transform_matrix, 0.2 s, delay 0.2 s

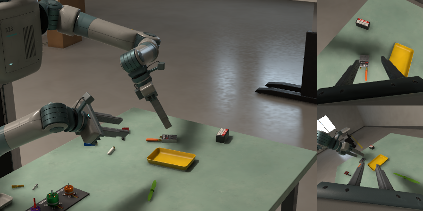R 707 -199 188, 25 88 -40, 72 -45 -52, 40. L 700 108 90, 42 19 -89, 58 -80 11, 78. Camera 1555 -1459 857, -46 81 -37, 87 49 -1
right matrix: 0.642 0.724 0.253 0.707 0.161 -0.449 0.879 -0.199 0.750 -0.523 -0.405 0.188; gripper: 0.040
left matrix: 0.694 0.584 0.421 0.700 0.564 -0.804 0.187 0.108 0.448 0.108 -0.887 0.090; gripper: 0.078

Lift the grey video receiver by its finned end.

right matrix: 0.641 0.724 0.253 0.707 0.160 -0.449 0.879 -0.199 0.751 -0.523 -0.403 0.187
left matrix: 0.780 0.435 0.450 0.700 0.375 -0.900 0.220 0.136 0.501 -0.003 -0.866 0.044
